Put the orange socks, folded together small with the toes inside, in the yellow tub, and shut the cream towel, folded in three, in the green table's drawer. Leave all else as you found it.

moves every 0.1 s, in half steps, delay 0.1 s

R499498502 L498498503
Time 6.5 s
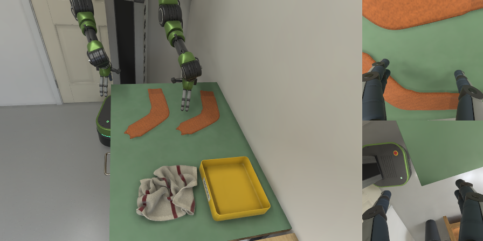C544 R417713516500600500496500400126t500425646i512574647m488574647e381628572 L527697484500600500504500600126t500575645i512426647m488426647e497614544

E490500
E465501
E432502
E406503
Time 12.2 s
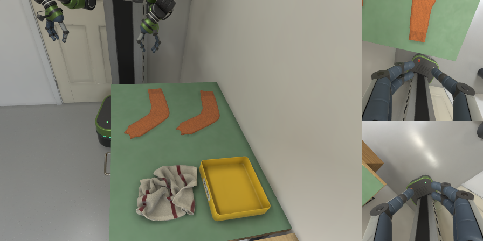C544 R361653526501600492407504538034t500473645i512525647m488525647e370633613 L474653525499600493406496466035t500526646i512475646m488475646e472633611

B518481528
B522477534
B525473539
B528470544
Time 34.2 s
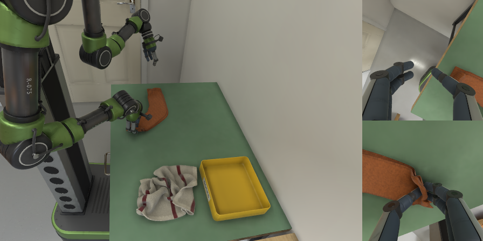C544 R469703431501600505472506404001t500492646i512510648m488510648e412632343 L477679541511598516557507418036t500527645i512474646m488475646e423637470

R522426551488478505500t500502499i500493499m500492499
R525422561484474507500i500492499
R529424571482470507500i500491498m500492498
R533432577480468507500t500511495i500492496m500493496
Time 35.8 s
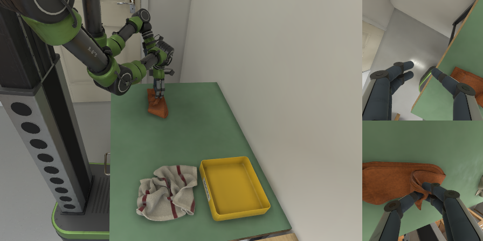C544 R492694482508590457541458419000t500495645i512507648m488504647e455624413 L477679542511598516557507418036t500527645i512474646m488475646e423637470

R505530516
hold
hold
hold
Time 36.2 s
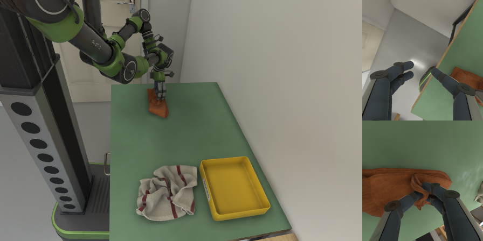C544 R493699485512589455545455423000t500495645i512507648m488504647e457617421 L477679542511598516557507418036t500527645i512474646m488475646e423637470

R498498498502500500500
hold
hold
hold
hold
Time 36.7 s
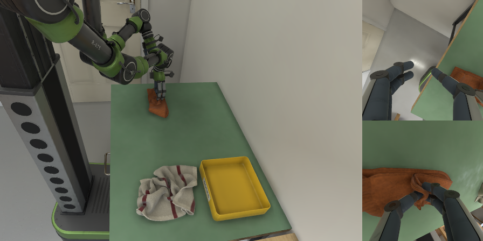C544 R493699485512589456545456422000t500495645i512507648m488504647e457618421 L477680542511598516557507418036t500527645i512474646m488475646e423637470

hold
R498498496
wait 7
R498496500t500528482i500475486m500477487 Lt500507500i500493500m500492500
R498494502t500513491i500489492m500491493 Lt500510500i500490500m500489500
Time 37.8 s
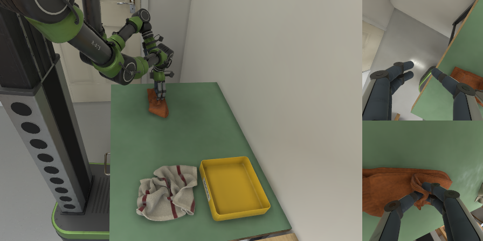C544 R493699485512589456545456422000t500495645i512507648m488504647e457618421 L477679542511598516557507418036t500527645i512474646m488474646e423637470

R496492504t500490499i500508498m500511499
R496492506t500479501i500518499m500520500
R496492508t500476502i500519500m500522501 Lm500498500
R494492512t500483502m500516501 Lt500501500
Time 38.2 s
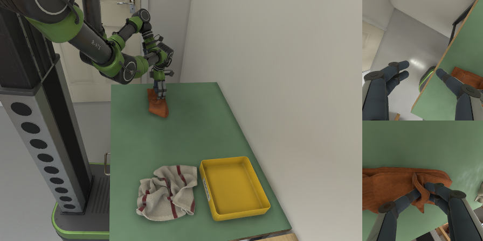C544 R493698486512589456545456422016t500483645i512517646m488516646e457618421 L477679542511598516557507418055t500536645i512465646m488464646e423637470

R491494524t500494500i500506500m500506500
R486492539502500500500i500501500m500501500
R484486551t500501500
R482476553
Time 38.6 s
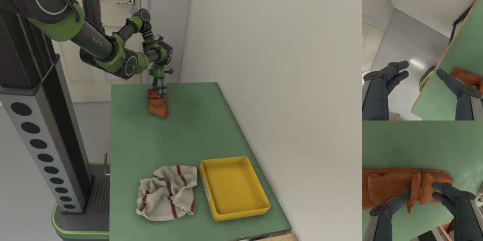C544 R491697490512589456545456422036t500473645i512526646m488526646e458615425 L477679541511598516557507418055t500537645i512464646m488464646e423637470

R486454541
R491434524500500500500
R501428488
R510436448498500500500
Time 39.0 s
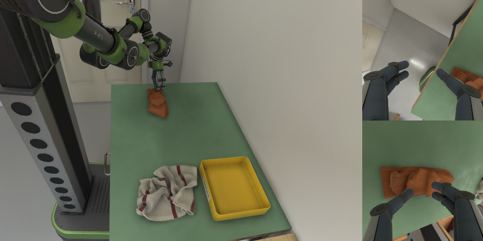C544 R490689498512589457545456422035t500473646i512526646m488526646e458609431 L477680542511598516557507418055t500537645i512464646m488464646e423637470

R522452405
R531464375
R536474355502498500500
R536478347506494498500 L498498494
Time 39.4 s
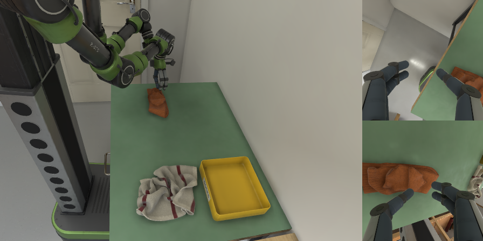C544 R493681483512589457545456422035t500473646i512526646m488526646e456620419 L477679541511598516557507418055t500537645i512464646m488464646e423637470

R533482343512488497500 L503506476500504500500
R529484341518482493500 L510514452498508498500
R525488339526476491500 L517526423494514498500
R523488337534472489500 L522532399492518500500
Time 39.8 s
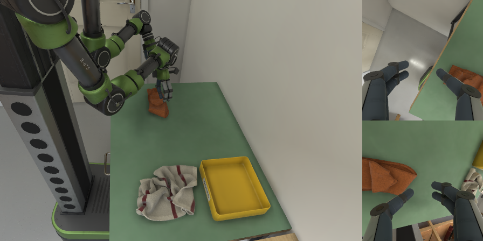C544 R499678458517592466550462422035t500473646i512526646m488526646e450632397 L478681537512598515555506417055t500537645i512464646m488464646e422637468

R523490337538470490500 L527536387488524501500
R521490337540472490500 L527538389486528505500
R521492343540472492500 L522540405484528507500
R520492353538476494500 L517542425486524507500
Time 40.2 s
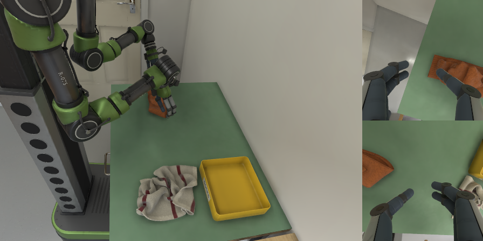C544 R503677432526596491561477424035t500473646i512526646m488526646e436638373 L483687519512599507543501410056t500537645i512464646m488464646e416636464

R517492377534480493500 L512546444486520509500
R512494402526484495500 L510550460488518509500
R507496440516490497500 L507554474490516510500
R503498470 L505556484490514510500
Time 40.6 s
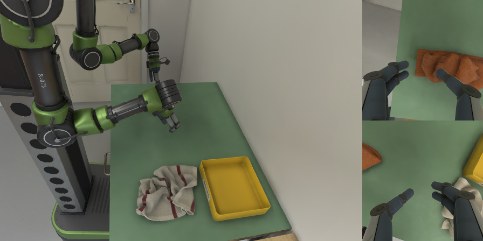C544 R506676413528595513569489429035t500473646i512526646m488526646e423637366 L485695509506600498532496405056t500537645i512464646m488464646e415636466

L502550492492510508500
L500542494494508504500
L500526498498504502500
L498512498
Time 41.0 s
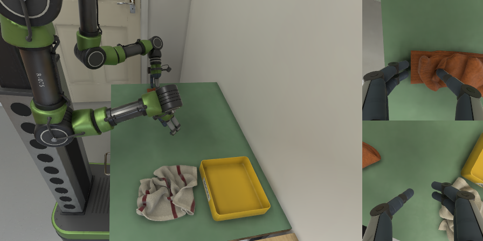C544 R507675410529595515570490429035t500473646i512526646m488526646e422637366 L486703508502600494526493404056t500537645i512464646m488464646e417637470

hold
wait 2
Li500500501
R498500500 Lt500501501
hold
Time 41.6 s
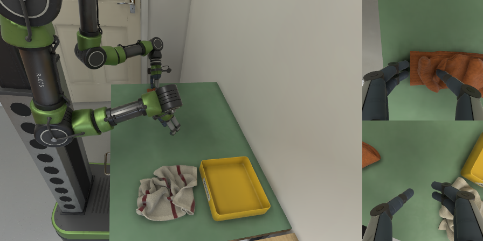C544 R507676410529595515570490429035t500473646i512526646m488526646e422637366 L486704508502600494526494404055t500537645i512464646m488464646e418637470

R498502502
Lt500501500
Lt500502500
Li500499500
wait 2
L498502496t500495500i500505500m500505500
L500502494
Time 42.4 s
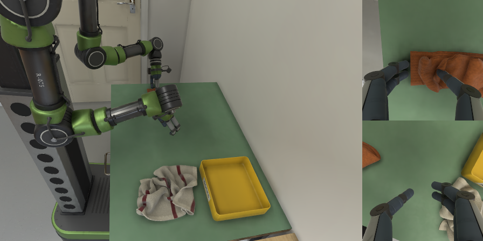C544 R507676411529595515570490429035t500473646i512526646m488526646e422637366 L486704508502600494526494404056t500537646i512464646m488464646e418637470

L500502492t500495500
L500502490t500495500i500505500m500505500
L500502490t500495500i500505500m500505500
L500502490t500495500i500505500m500505500
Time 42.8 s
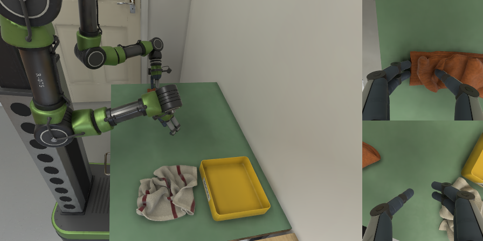C544 R507676411529595515570490429035t500473646i512526646m488526646e422637366 L486704507502600494526493404047t500533646i512469647m488469646e418637470

L500502492t500495500i500505500m500505500
L500502492t500495500i500505500m500505500
L500504492t500495500i500505500m500505500
L500504492t500495500i500505500m500505500
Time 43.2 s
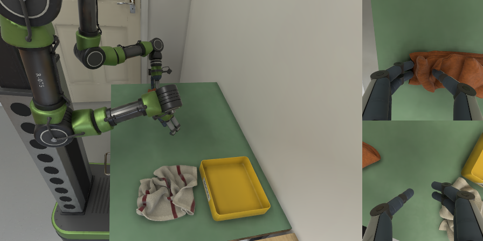C544 R507676411529595515570490429035t500473646i512526646m488526646e422637366 L487704505502600493526493404036t500527645i512475647m488475646e417637470

L498504492t500495500i500505500m500505500
L498504492t500496500i500505500m500505500
L500504492t500496500i500505500m500505500
L500504492t500496500i500505500m500505500
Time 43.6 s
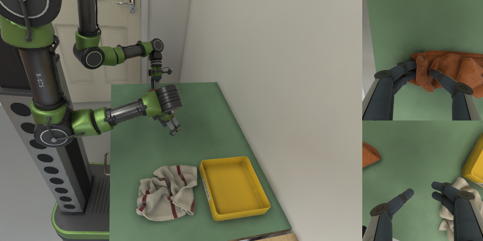C544 R507676411529595515570490429035t500473646i512526646m488526646e422637366 L487704504502600493526493404025t500522645i512480647m488480646e416637470

L500504492t500496501i500505500m500505500
L500504492t500497501i500505500m500505500
L500504492t500497501i500505500m500505500
L500504492t500496501i500506500m500505500
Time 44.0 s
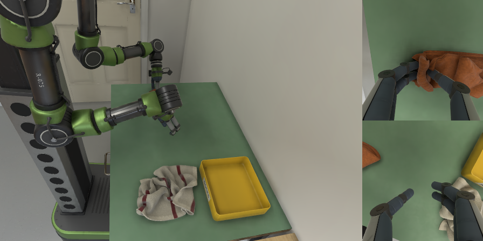C544 R507676411529595515570490429035t500473646i512526646m488526646e422637366 L487704503502600493526493404016t500517645i512485647m488485647e416636469

L500504492t500496501i500506500m500506500
L500506492t500496501i500506500m500506500
L498506494t500496500i500507499m500506499
L498504496t500501500i500507499m500507499
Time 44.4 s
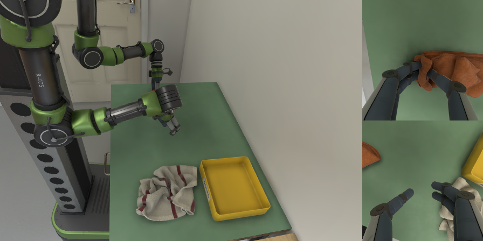C544 R507676411529595515570490429035t500473646i512526646m488526646e422637366 L488704501502600493526493404006t500512645i512489648m488489647e415636469

L498494492504500500500t500501500i500508499m500508499
L501480488508500502500i500508499
L503456478516500505500i500508499m500508499
L507436468524500507500t500492497i500507496m500507496
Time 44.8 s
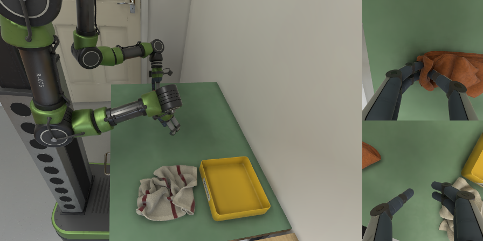C544 R507676411529595515570490429035t500473646i512526646m488526646e422637366 L488703500502600495526495404004t500514646i512494648m488493648e414636469

L510424456530500507500t500479490i500516491m500516491
L512424448536500510500t500469482i500524485m500524485
L515430439544500512500t500468480i500526484m500526484
L517438433550500512500t500469481m500526485
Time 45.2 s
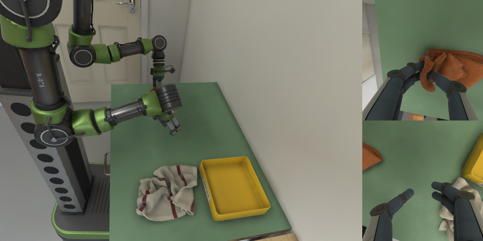C544 R507676411529595515570490429035t500473646i512526646m488526646e422637366 L489692495497599511526511404000t500512645i512496647m488495647e408635470

L519456425553500514500
L521474423555500514500t500470482
L521496419557500514500
L521518419555500514500
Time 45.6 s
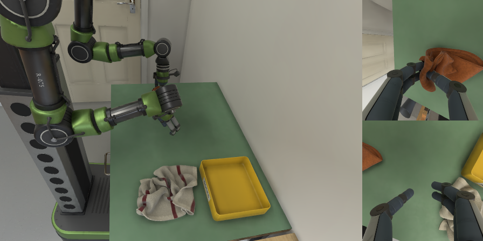C544 R507676411529595515570490429035t500473646i512526646m488526646e422637366 L492684484489591540523542412000t500511644i512496647m488495647e409636480

L519540425552500512500
L515556433546500512500
L510560448536500510500
L506554464526500505500
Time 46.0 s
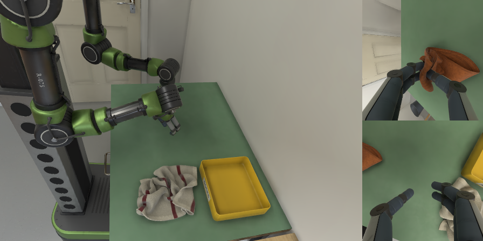C544 R507676411529595515570490429035t500473646i512526646m488526646e422637366 L496688472482573566519569430000t500511644i512496647m488495647e423638481

L503536480514500503500
hold
hold
hold
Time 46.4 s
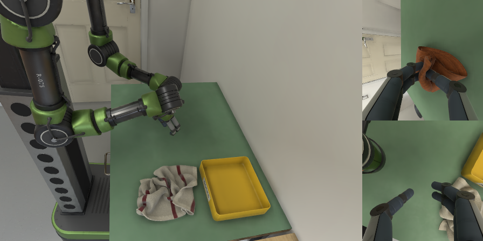C544 R507676410529595515570490429035t500473646i512526646m488526646e422637366 L497695467480564575517577439000t500511644i512496647m488495647e429638478

hold
L500496498t500474486i500522487m500522487
L500494496t500490494i500506494m500506494
R498498500 L500490494t500508501i500486499m500487499
L500490494t500516502i500480500m500480500
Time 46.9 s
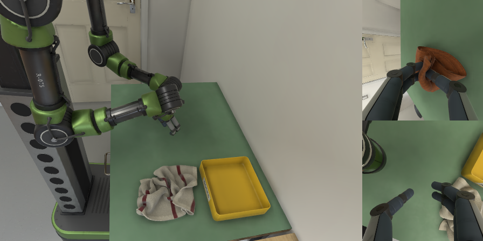C544 R507676411529595515570490429035t500473646i512526646m488526646e422637366 L497695467480564574517577438000t500511644i512495647m488494647e430638478

L500488494t500519503i500479500m500479500
L500490492t500513501i500486500m500487500
L500488490t500504500i500495500m500495500
L501484486
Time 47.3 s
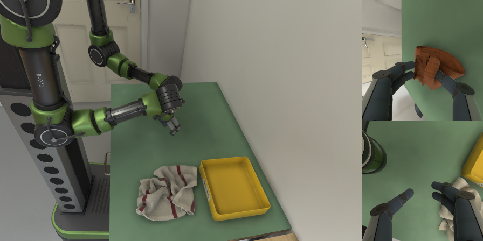C544 R507676411529595515570490429035t500473646i512526646m488526646e422637366 L497693466480564574517577438036t500527646i512475646m488474646e430638478

L505472476m500501500
L507462470498500500500t500499500i500501500m500501500
L507454484492498496500
L504454510486498493500
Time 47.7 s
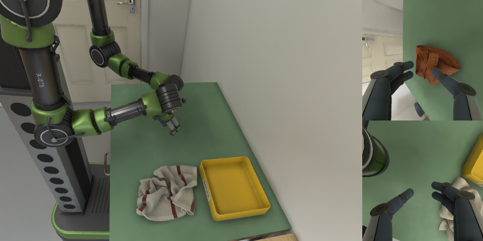C544 R507676411529595515570490429035t500473646i512526646m488526646e422637366 L498690463480564574517577438037t500527645i512474647m488474646e432638477

L496462550476496489500
L490472586471494485500
L485478617463492480500
L482478635459490474500
